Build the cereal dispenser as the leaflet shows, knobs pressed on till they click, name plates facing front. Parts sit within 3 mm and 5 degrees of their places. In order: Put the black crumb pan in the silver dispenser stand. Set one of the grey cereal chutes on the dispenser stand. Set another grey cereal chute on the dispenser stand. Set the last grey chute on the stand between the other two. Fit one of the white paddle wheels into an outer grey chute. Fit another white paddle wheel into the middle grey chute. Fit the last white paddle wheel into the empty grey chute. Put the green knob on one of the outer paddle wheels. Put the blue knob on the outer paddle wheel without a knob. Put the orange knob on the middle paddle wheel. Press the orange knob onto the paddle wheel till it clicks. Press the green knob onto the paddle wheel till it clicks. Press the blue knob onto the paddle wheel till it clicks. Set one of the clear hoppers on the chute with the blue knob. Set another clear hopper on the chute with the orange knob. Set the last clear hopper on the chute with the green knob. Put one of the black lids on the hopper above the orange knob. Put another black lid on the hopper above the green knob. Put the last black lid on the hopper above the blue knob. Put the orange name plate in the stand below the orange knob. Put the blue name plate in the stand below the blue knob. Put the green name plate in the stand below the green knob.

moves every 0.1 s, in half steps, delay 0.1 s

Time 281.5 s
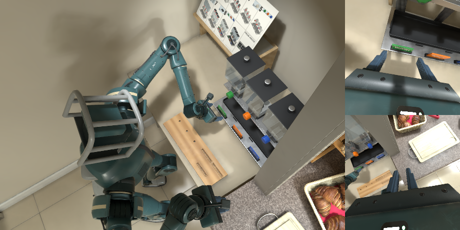C564 R518741282555582515526500404020e447720215 L518826404555578531551498414081e469754454

L440458465e512484489
L455472473
L473484481
L488492492
hold
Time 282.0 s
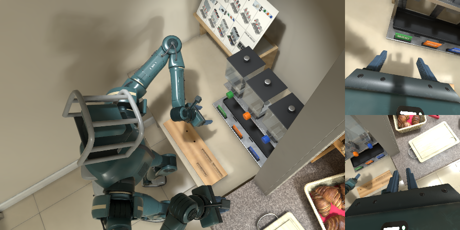C564 R518741282555582515526500404020e447720215 L507819398555578531551498414081e472751452

hold
hold
hold
hold
hold
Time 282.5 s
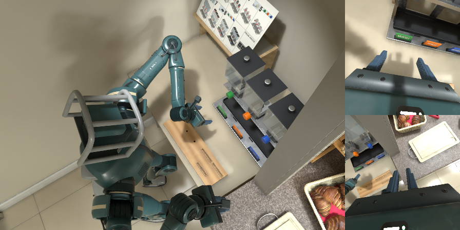C564 R518741282555582515526500404020e447720215 L507819398555578531551498414081e471751452

hold
hold
hold
hold
hold
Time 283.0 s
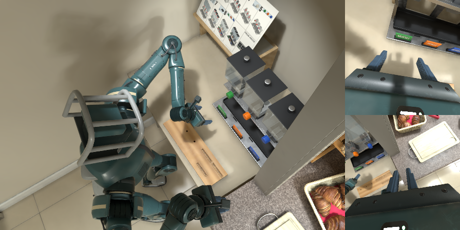C564 R518741282555582515526500404020e447720215 L507819398555578531551498414081e471751452

done
